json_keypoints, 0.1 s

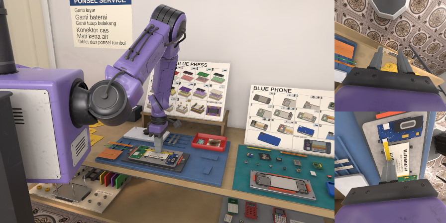R 413 -347 46, 1 0 -100, -95 30 -1, 0. L 326 73 141, 0 0 -100, 0 100 0, 40. Camera -515 -399 527, 95 2 -32, 2 -100 1
{"right": {"points": [411.9, -347.0, 165.7, 422.4, -349.5, 45.8, 403.3, -343.6, 45.7]}, "left": {"points": [325.9, 73.8, 260.6, 325.9, 103.6, 140.5, 326.0, 43.3, 140.7]}}

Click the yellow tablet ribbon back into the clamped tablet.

{"right": {"points": [416.2, -340.7, 175.1, 426.3, -342.5, 55.1, 407.3, -336.5, 55.1]}, "left": {"points": [327.1, 72.8, 260.8, 327.0, 102.8, 140.7, 327.1, 42.5, 140.8]}}
